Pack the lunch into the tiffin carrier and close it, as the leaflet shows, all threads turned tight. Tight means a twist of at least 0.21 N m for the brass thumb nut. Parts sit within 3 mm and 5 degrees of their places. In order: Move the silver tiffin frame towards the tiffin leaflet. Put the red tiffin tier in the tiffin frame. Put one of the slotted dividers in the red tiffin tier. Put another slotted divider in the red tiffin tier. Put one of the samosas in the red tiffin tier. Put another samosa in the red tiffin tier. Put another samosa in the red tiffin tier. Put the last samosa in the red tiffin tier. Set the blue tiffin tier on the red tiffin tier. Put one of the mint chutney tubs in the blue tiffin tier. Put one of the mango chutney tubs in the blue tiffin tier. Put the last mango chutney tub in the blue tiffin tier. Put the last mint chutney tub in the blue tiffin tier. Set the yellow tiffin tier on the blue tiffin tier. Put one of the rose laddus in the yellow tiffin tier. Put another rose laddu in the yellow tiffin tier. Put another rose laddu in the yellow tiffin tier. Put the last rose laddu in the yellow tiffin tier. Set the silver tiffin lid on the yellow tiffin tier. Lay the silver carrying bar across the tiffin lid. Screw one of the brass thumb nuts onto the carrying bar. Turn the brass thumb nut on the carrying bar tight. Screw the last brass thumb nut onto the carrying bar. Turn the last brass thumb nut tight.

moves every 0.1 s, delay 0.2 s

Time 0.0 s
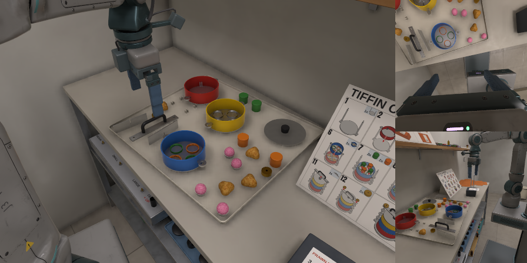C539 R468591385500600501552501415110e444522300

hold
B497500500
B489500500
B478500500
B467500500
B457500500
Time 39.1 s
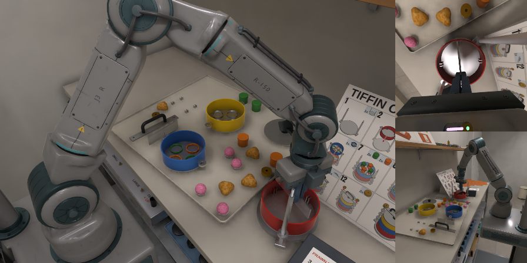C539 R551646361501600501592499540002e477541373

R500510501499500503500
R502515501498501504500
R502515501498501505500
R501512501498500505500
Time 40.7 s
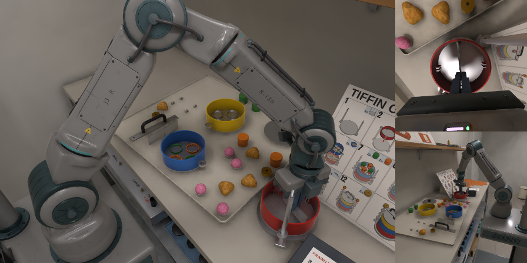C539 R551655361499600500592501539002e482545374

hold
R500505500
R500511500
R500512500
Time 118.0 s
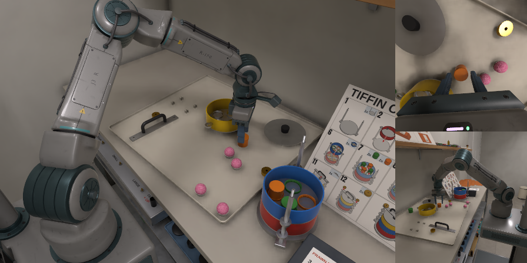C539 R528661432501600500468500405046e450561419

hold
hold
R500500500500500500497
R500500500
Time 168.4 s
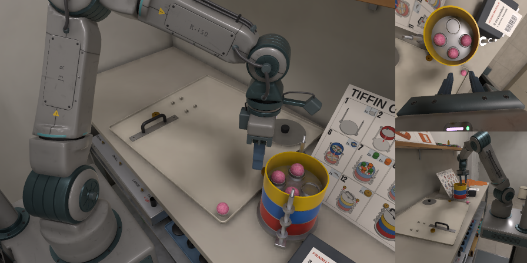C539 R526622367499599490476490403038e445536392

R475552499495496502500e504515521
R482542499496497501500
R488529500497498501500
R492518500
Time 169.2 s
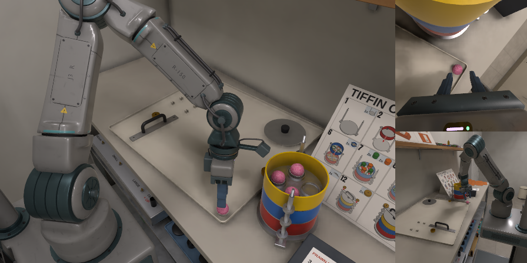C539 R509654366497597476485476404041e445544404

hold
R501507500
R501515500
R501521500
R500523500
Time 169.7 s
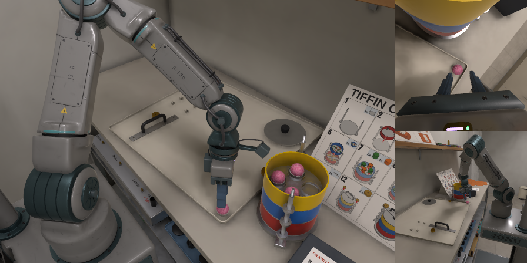C539 R509655366497597477485476404041e446544404

R500518500
R500511500
R500505500
hold
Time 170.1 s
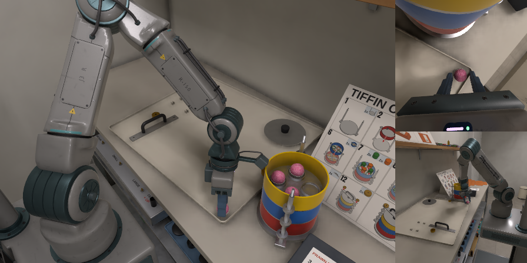C539 R509664366497597476485476404041e451548406

hold
R500499500500500500497
hold
R500500500500500500497
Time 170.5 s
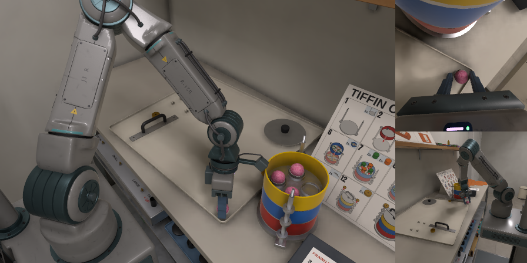C539 R509666366497597476485476404041e452548406

hold
R500500500500500500497
hold
R500500500500500500497
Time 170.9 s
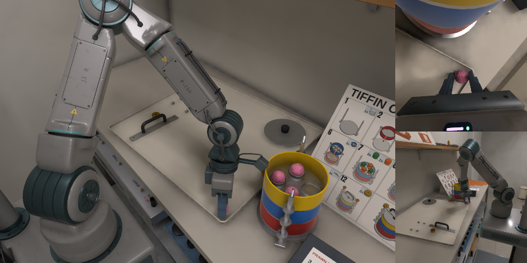C539 R509666366497597476485476404035e452548406

hold
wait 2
R500493500
R500485500
R500472499e481490496
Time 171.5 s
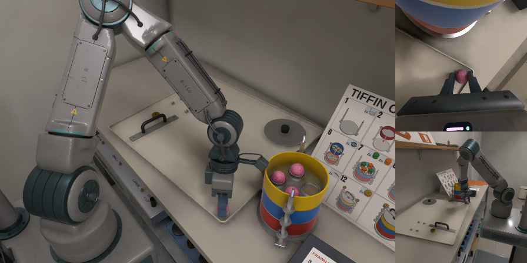C539 R509666366497597476485476404031e452548406

R500460499
R503450500
R507445499
R515445497
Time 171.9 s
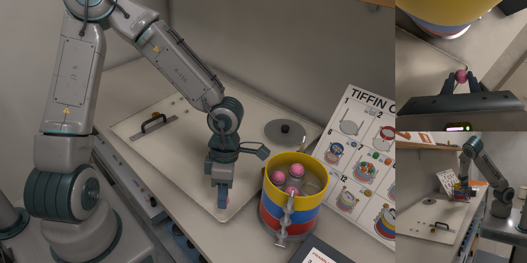C539 R509654366497597477485476404031e445544403

R524449496e500495492
R536457495
R546466494
R554479492
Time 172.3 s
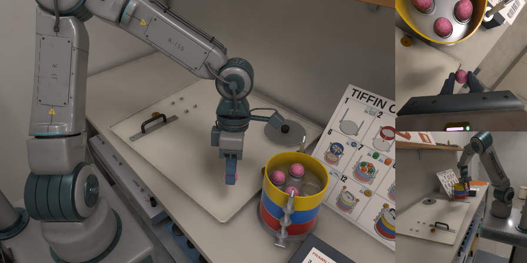C539 R515631365497597477485477404031e439538397

R557490492
R556500493
R552505493e549525502
R542508494
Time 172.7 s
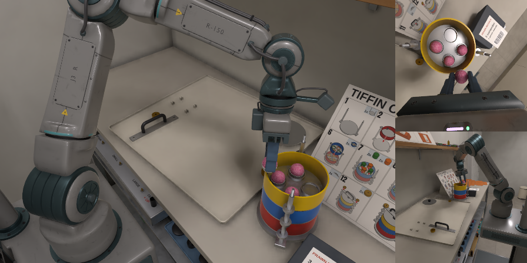C539 R537621363497597476485476404031e456542397

R531508497
R519505498
R511503499
hold
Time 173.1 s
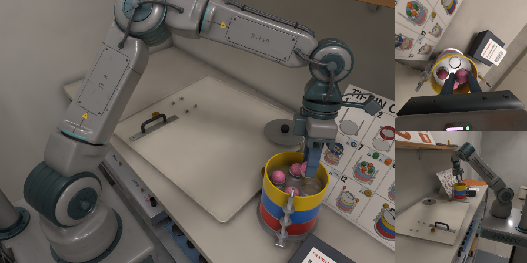C539 R555624361496597476486476404031e474551397

R501500500
hold
hold
R500506500
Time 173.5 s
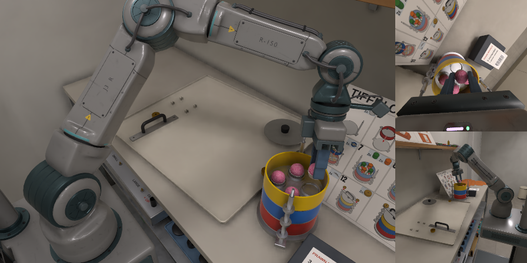C539 R558624360497597477486476404031e476553396

R500513499
R500519499
R500522500499500500500
R499519500
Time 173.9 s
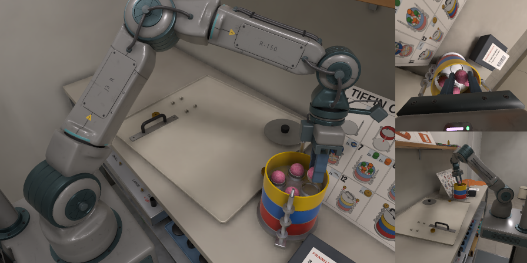C539 R558628360497597477486476404031e477553397

R500515500
R500510500
R500508500
hold
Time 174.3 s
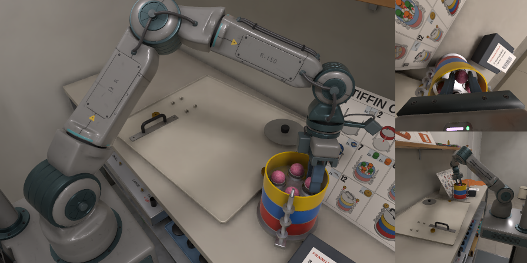C539 R558636360497597476486476404031e478556398

hold
R500500500
R499498500
R499500500
R500503500
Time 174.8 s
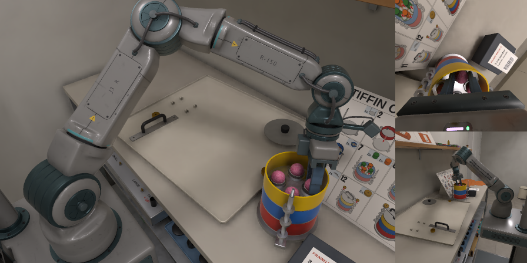C539 R558637360497597476486476404031e479556398

hold
hold
R501500500
R501498500
R501500500
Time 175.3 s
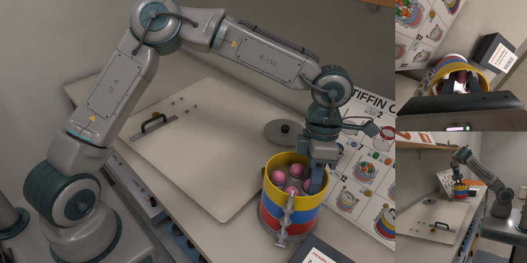C539 R558637360497597476486476404031e479556398

R500503500
Re501503503
hold
hold
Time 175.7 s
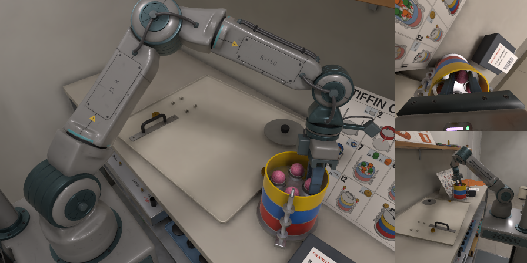C539 R558637360497597476486476404031e479556398

R500500500
R500498500
R500500500
R500503500
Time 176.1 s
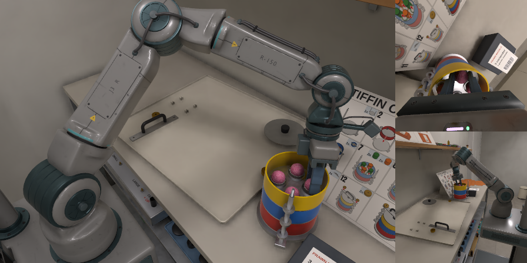C539 R558637360497597476486476404031e479557399

hold
hold
R500502500502500500500
R500502500504500499500
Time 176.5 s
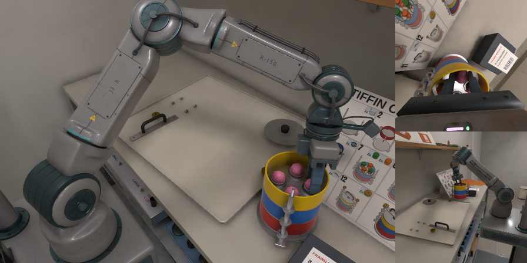C539 R558637360497597476486476404031e479557399

R500502501505500499500
R500502501506500499500
R500502501506500499500
R500501501506500499500
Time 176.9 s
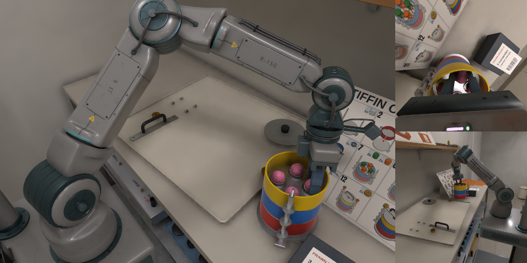C539 R558637360498598482485482403031e479555397

R500501501505499500500
R500501500505500500500
R500501500506500499500
R500501500506500499500
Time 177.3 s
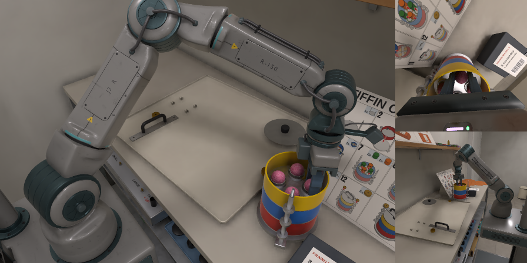C539 R558637361499599490486490402031e479552393

R500501501505500499500
R500501501504500499500
R500501501503500500500
hold
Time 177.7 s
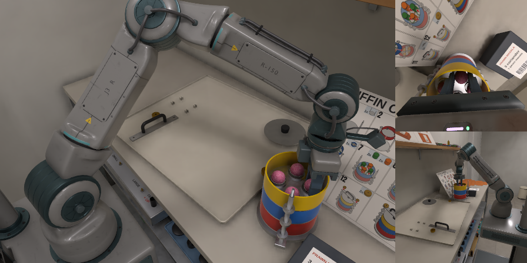C539 R558637361501600498485498401031e479550389

hold
R500501500500500500507
hold
hold
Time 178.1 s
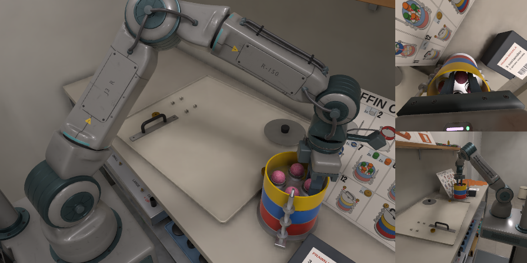C539 R558637361500600499485499401032e479550388

hold
R500498499
R500492499
R499484500
R494471503e487490499
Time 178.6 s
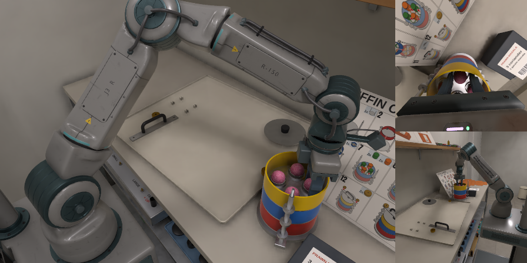C539 R558637361500600499485500401038e479550388

R487463507e478484499
R472472518e465480502
R462487530500500500504e458481506
R474498545e469492513
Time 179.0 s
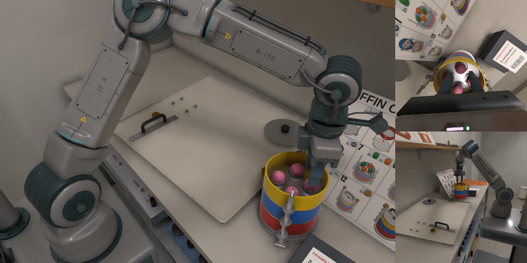C539 R556626362501600499485500401038e474545387

R494502556e487505520
R511506560e501516524
R516508560e509521524
R518511558e513525524
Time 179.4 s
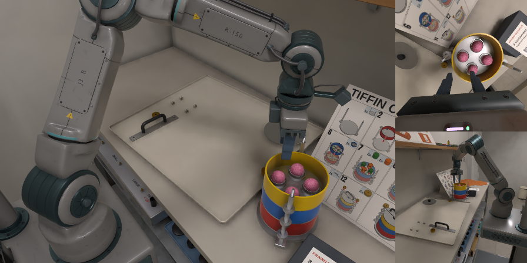C539 R545623380501600499485500401042e461541393

R519515557e515527523
R518521556e517529522
R517525554e518531521
R517528552e519534519
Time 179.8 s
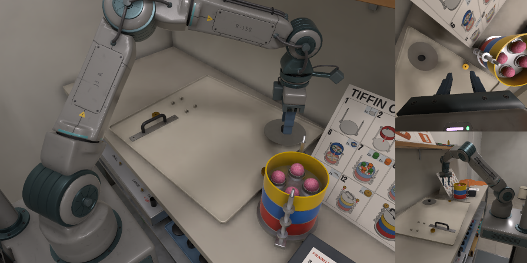C539 R552628406500600499485499401042e466552403

R517531551e520537517
R517532550e521539514
R515532546e521538510
R511530532e516532507
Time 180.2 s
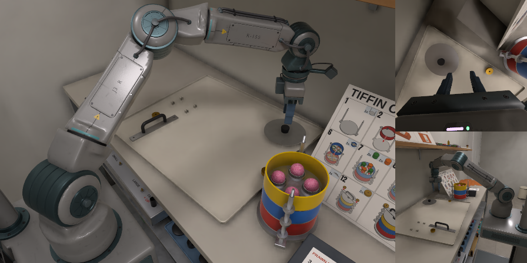C539 R559640429500600499485499401042e474567412

R507527518e510523505
R504519507
R502512502
hold
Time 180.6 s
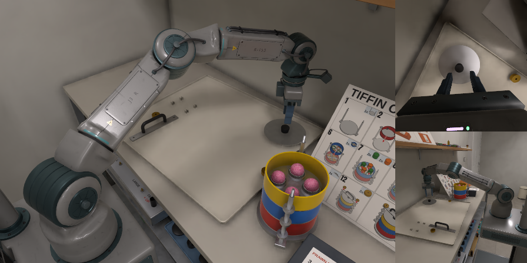C539 R563653443500600499486499401042e481581416

R500501499
hold
hold
R500505500
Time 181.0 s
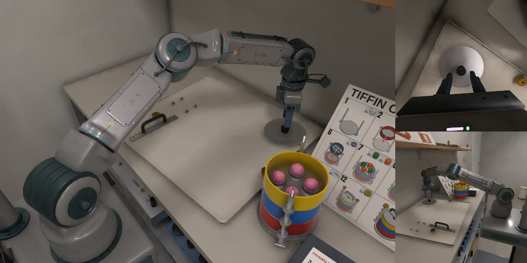C539 R564656444500600500485500401042e482582416

R500512500501500500500
R500517499
R500518499
R499515500
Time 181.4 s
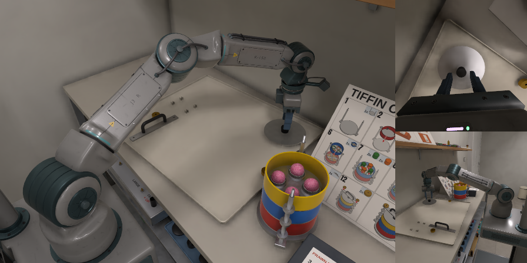C539 R564659444500600501485501401042e482583416

R499510500
hold
hold
R501500500500500500460
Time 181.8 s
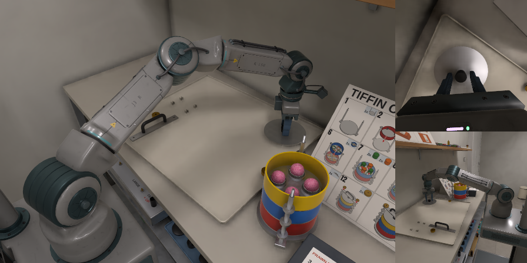C539 R563665444500600501485501401042e482585417

R500500500500500500460
R500500500500500500467
hold
hold
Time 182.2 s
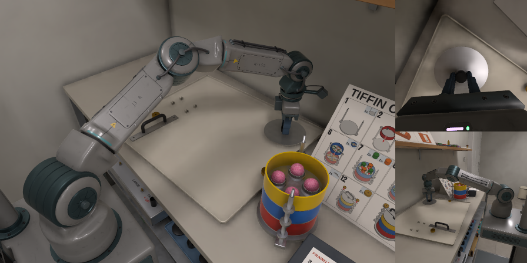C539 R564665444500600501485501401027e482585417

hold
R495496495
R490491489
R481483480e478473502
R473477472e470464500
R466471466e466457495
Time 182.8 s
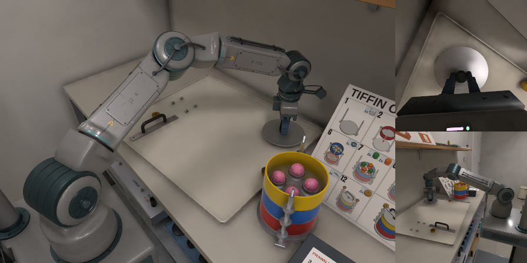C539 R561662441500600501485501401027e480582417

R463469463e465455490
R463468461e465456486
R463468460e466459482
R463468460e466461477
